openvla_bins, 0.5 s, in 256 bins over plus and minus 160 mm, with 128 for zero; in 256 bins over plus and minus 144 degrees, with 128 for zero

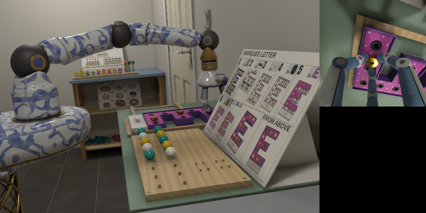R 191 12 1170, 7 97 21, -99 5 11, 19, tips 0 -18 146, 15 8 145, -16 8 146. Base. Camera 304, -7 -97 -21

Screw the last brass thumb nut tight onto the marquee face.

129 127 129 126 99 121 45 128 114 133 139 136 134 116 138 135 128 128 128
